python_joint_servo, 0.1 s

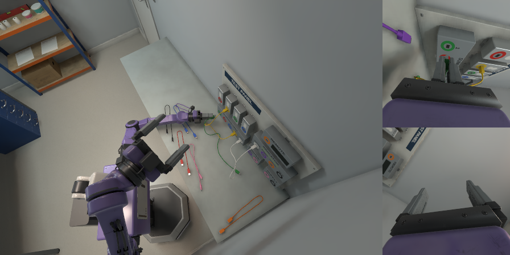R joints 157 1 104 31 89 82 -148, 406 62 785, 71 69 -16, -43 60 68, 94. L joints 153 125 24 106 137 9 6, 563 490 92, 99 -13 0, 0 0 100, 12. Torso joints 690. Base. Camera 484 -160 1235, -5 46 -89, 99 -11 -12
right.servo_j([2.744, 0.014, 1.819, 0.546, 1.560, 1.429, -2.581])
right.gripper.move(0.094)
left.servo_j([2.666, 2.187, 0.417, 1.843, 2.398, 0.158, 0.106])
left.gripper.move(0.012)
torso.move(0.690)
base.move(0.000, 0.000, 0.000)

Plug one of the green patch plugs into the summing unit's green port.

left.servo_j([2.683, 2.185, 0.407, 1.829, 2.397, 0.166, 0.102])
left.gripper.move(0.000)
